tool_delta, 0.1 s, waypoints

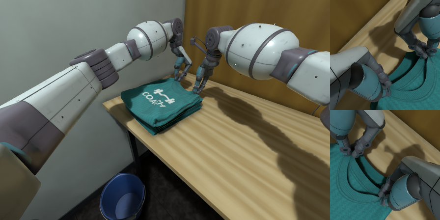R 160 344 611, -37 87 -34, 41 48 78, 0, tips 20 49 154, 31 62 155, 7 57 153. L 77 334 733, -31 91 -28, -87 -39 -31, 0, tips 21 -47 154, 30 -64 155, 5 -65 154. Base. Head 31 38. Camera 440, 0 61 79, 100 0 0

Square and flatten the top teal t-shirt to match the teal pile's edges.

R500501499499500500500t503519493i498486495m500498499 L500500500501500500501t502487495i499511496m500504498 B499500500 E500500
